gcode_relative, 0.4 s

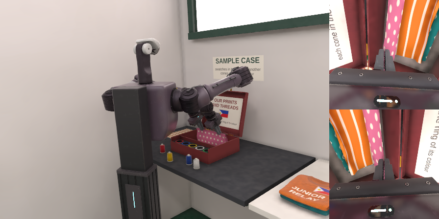R 479 -267 124, 43 -24 -87, 76 -43 49, 2. L 551 -136 123, 42 -24 -87, -76 43 -49, 2. Base. Camera -1166 -643 653, 89 40 -21, 39 -92 -8

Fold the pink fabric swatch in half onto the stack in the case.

T1 G91 G1 X-20.2 Y11.5 Z-17.9 A0.5 B0.9 C0.0 S5.2
T2 G91 G1 X-20.2 Y11.3 Z-18.8 A0.6 B0.9 C0.0 S0.0
